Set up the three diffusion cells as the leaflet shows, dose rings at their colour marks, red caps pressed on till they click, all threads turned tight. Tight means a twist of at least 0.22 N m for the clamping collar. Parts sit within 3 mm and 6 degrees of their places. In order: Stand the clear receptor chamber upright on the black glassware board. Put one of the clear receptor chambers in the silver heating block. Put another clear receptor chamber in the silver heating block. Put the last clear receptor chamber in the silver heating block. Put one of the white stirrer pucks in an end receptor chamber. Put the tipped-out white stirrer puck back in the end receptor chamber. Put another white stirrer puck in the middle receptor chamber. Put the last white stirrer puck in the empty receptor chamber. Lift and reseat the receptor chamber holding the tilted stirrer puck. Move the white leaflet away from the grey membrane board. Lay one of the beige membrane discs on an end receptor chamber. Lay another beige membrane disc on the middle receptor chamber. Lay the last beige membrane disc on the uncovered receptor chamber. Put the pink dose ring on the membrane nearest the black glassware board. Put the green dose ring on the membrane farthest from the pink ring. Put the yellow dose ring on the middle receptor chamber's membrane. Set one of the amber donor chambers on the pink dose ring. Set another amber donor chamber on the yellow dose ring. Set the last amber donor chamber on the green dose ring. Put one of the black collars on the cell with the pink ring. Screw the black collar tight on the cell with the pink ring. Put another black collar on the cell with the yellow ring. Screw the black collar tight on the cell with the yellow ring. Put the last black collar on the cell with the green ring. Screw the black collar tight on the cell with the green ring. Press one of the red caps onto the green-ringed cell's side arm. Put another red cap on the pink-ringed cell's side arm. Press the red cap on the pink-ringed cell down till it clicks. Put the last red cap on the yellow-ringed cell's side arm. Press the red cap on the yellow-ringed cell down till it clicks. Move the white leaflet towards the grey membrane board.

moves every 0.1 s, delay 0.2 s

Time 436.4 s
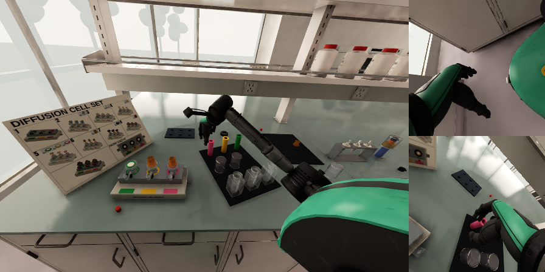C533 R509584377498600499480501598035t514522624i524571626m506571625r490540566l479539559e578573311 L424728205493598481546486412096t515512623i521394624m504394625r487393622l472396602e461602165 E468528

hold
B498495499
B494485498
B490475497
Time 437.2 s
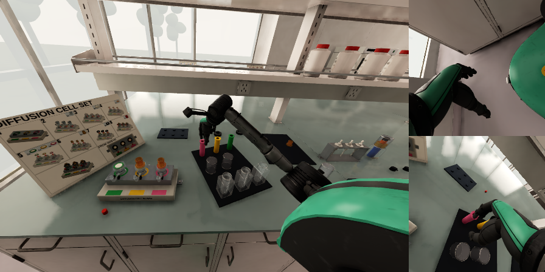C533 R509584377499600499480501598035t514522624i524571626m506571625r490540566l479539559e578573311 L424728205493598481546486412096t515512623i521394624m504394625r487393622l472396602e461602165 E468528

B485464495
B488471496
B492480498
B496489499
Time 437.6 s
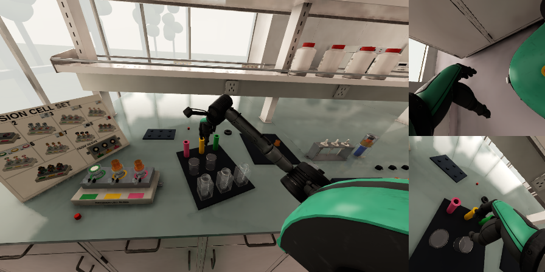C533 R509584377498600499480501598035t514522624i524571626m506571625r490540566l479539559e577573311 L423728204492598481546486412096t515512623i521394624m504394625r487393622l472396602e460602165 E468528

B497493499
B494488498
B489477498
B485468497
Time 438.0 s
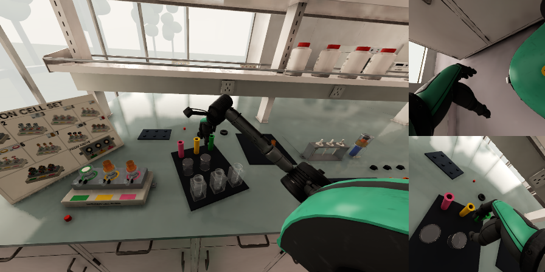C533 R509584377499600499480501598035t514522624i524571626m506571625r490540566l479539559e580573311 L425728205493598481546486412096t515512623i521394624m504394625r487393622l472396602e463602165 E468528

B482463496
B481461496
B481462496
B483465496
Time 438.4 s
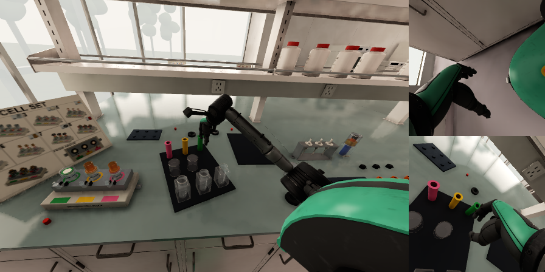C533 R509584377499600499480501598035t514522624i524571626m506571625r490540566l479539559e575573311 L424728204493598481546486412096t515512623i521394624m504394625r487393622l472396602e458602165 E468528

B486471497
B491480498
B495490499
hold
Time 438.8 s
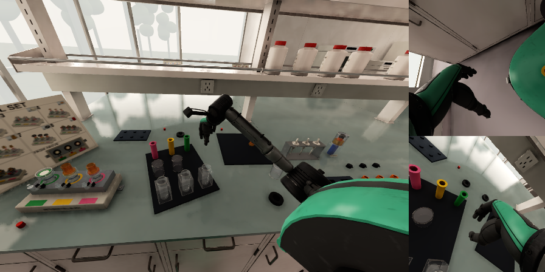C533 R509584377498600499480501598035t514522624i524571626m506571625r490540566l479539559e576573311 L423728205492598481546486412096t515512623i521394624m504394625r487393622l472396602e459602165 E468528

hold
hold
hold
hold
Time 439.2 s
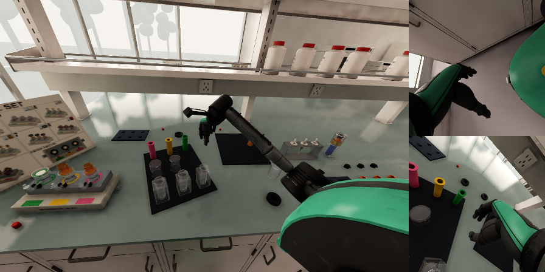C533 R509584377499600499480501598035t514522624i524571626m506571625r490540566l479539559e578573312 L424728205493598481546486412096t515512623i521394624m504394625r487393622l472396602e462602165 E468528

hold
hold
R509498506500504500500t501498500i500502500m500502501
R522498513500507500500i500503500m500503501
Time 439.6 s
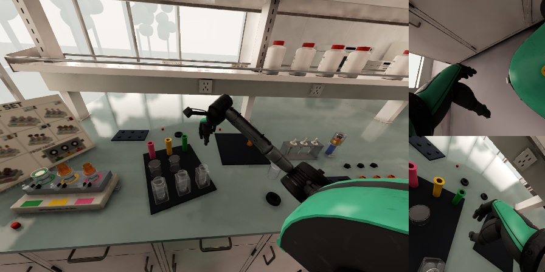C533 R509584377499600499480501598035t514522624i524571626m506571625r490540566l479539559e578573311 L424728205493598481546486412096t515512623i521394624m504394625r487393622l472396602e461602165 E468528

R536504521500509500500t500498500
R544510526500508500500m500501500
R547514528500508500500
R548515528501507499500
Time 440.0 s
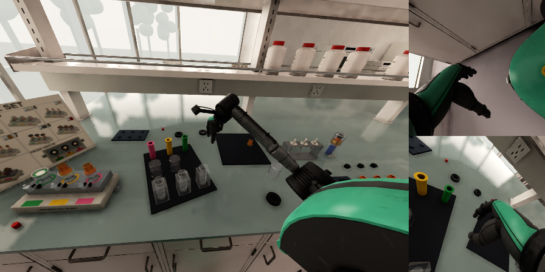C533 R522585385499600499491501600040t515519624i524574626m506574626r490540566l479539559e583572309 L424728205493598481546486412096t515512623i521394624m504394625r487393622l472396602e461602165 E468528

R548516529501507499500
R548515529501507500500
R548515529500507500500
R548515529500507499500
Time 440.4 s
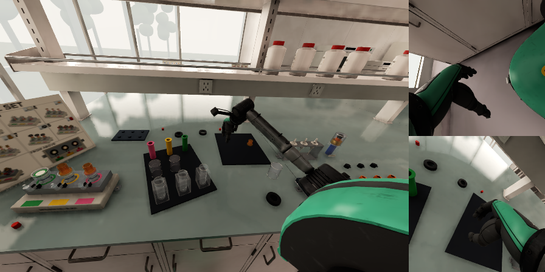C533 R542592397499600499501501600040t515519624i524574626m506574626r490540566l479539559e589570306 L424728205493598481546486412096t515512623i521394624m504394625r487393622l472396602e461602165 E468528

R548513529501507499500
R548511529501508499500
R548510529501510499500
R546508529501512499500
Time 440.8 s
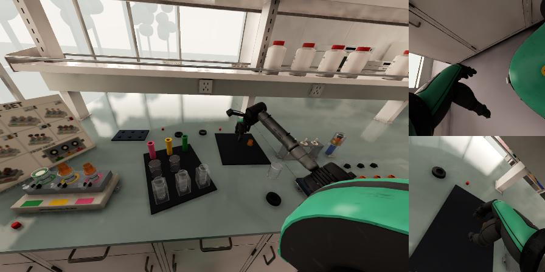C533 R560597407499600499509501600040t515519624i524574626m506574626r490540566l479539559e590569307 L424728205493598481546486412096t515512623i521394624m504394625r487393622l472396602e461602165 E468528

R538506524501511499500
R527504518501510499500
R516503511501507499500
R508502506501504500500
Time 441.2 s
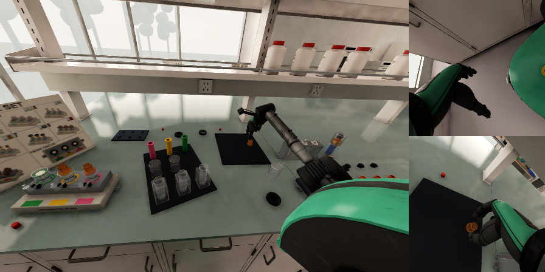C533 R577600417500600499524501597040t515519624i524574626m506574626r490540566l479539559e587566311 L424728205493598481546486412096t515512623i521394624m504394625r487393622l472396602e461602165 E468528

R503501502
hold
hold
hold
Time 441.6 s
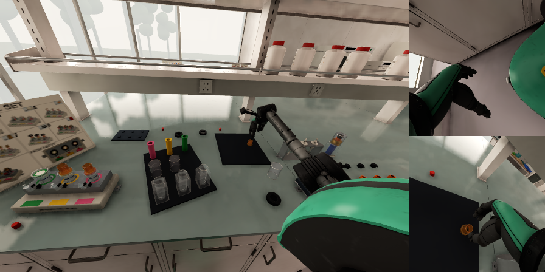C533 R581601420500600500529500596040t515519624i524574626m506574626r490540566l479539559e584565313 L424728205493598481546486412096t515512623i521394624m504394625r487393622l472396602e461602165 E468528

hold
R501506500500500499500
R502514499
R502520499
R501520499
R500517499
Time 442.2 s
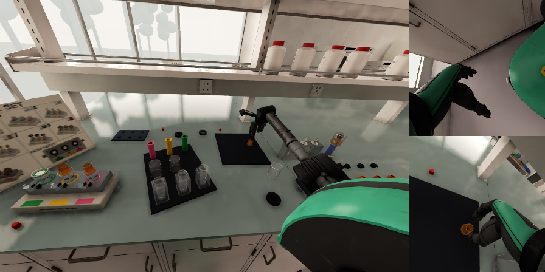C533 R581604420500600500529500596040t515519624i524574626m506574626r490540566l479539559e584566312 L424728205493598481546486412096t515512623i521394624m504394625r487393622l472396602e461602165 E468528

R500513500
R500508500
R500505500
hold
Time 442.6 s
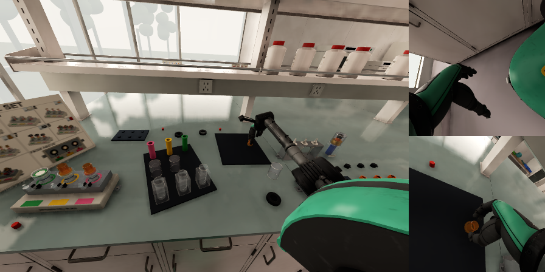C533 R582612419500600500529500596040t515519624i524574626m506574626r490540566l479539559e584568311 L424728205493598481546486412096t515512623i521394624m504394625r487393622l472396602e461602165 E468528

hold
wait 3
R501499500
hold
hold
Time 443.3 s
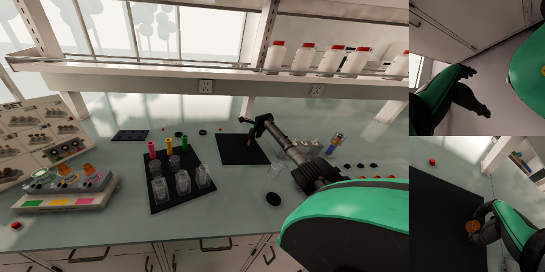C533 R582612419500600500529500596040t515519624i524574626m506574626r490540566l479539559e584568311 L424728205493598481546486412096t515512623i521394624m504394625r487393622l472396602e461602165 E468528

hold
Rt500506500i500494500m500494500
Rt500511500i500488500m500488500
Rt500512500i500487500m500487500
Rt500509500i500494500m500494500
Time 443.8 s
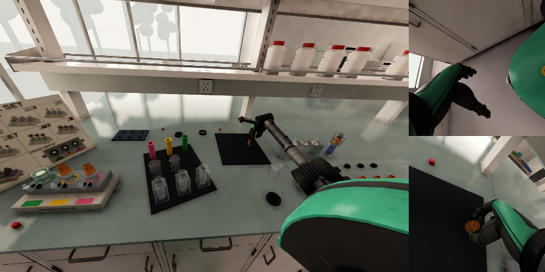C533 R582612419500600500529500596033t515522624i524571626m506571626r490540566l479539559e584568311 L424728205493598481546486412096t515512623i521394624m504394625r487393622l472396602e461602165 E468528

Rt500500499i499498499m500499499
Rt501504498i499496498m500499498r500500499
Rt501509497i499494498m500496498r500500497l500500497
Rt502511497l501500497
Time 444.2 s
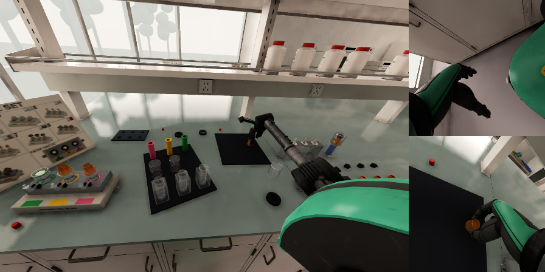C533 R582612419500600500529500596021t515527624i524564626m506563625r490540566l479539559e584568311 L424728205493598481546486412096t515512623i521394624m504394625r487393622l472396602e461602165 E468528

R500497500i499494499m500496499r500500497
R500491499r500500497l501501498
R498484498t501510498i499493498l500500498
R494479494500498500500t501506499i499494498m500498499r500500497l500500498
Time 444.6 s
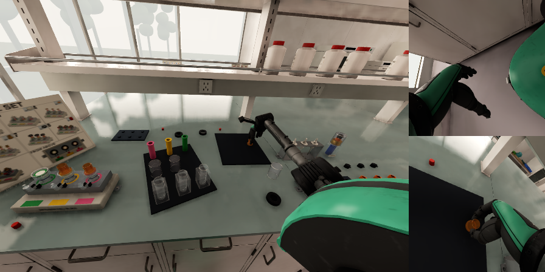C533 R582611419500600500529500596019t515529624i524564626m506562625r490540562l479540556e584568311 L424728205493598481546486412096t515512623i521394624m504394625r487393622l472396602e461602165 E468528

R486475489500497500500l500500498e513495494
R479472482500496500500r500500497l500501498
R471472479499495500500t501509498l500501498
R467472480499494500500t501510497m500497499r499501498
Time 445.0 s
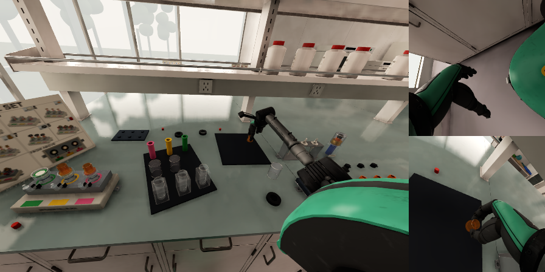C533 R578603416501600500527499596019t515528624i524563625m506562625r491540559l479540553e587567310 L424728205493598481546486412096t515512623i521394624m504394625r487393622l472396602e461602165 E468528

R469475486499494501500t501511497i499494498l500501499
R476479493499494501500l500501499
R485486498500495501500i498493498r500501499
R493493500500497500500t501506499i499495499m500498500
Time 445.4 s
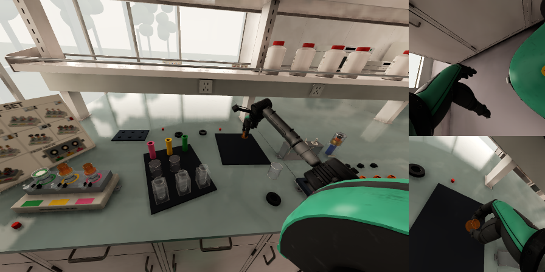C533 R565591409500600500518500598019t515529624i524564625m506562625r490541557l478542551e590566309 L424728205493598481546486412096t515512623i521394624m504394625r487393622l472396602e461602165 E468528

Rr500502499
hold
hold
B500500504
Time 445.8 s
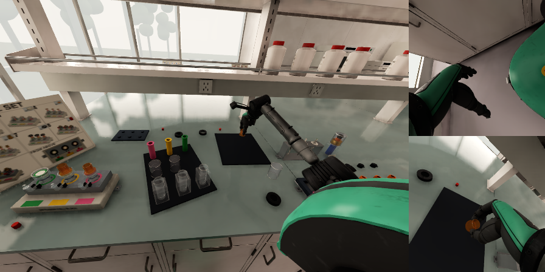C533 R563589409501600500515500599019t515528624i524564626m506562625r490543556l478542551e589565309 L424728205493598481546486412096t515512623i521394624m504394625r487393622l472396602e461602165 E468528

B500502517
B501505535
B501508551
B501509562
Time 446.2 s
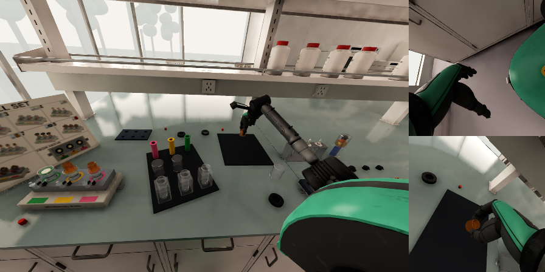C533 R563590409500600500515500599019t515528624i524564626m506562625r490543556l478542551e590565308 L424728205493598480546486412096t515512623i521394624m504394625r487393622l472396602e460602166 E468528

B501510567
B501509565
B501508557
B500506543
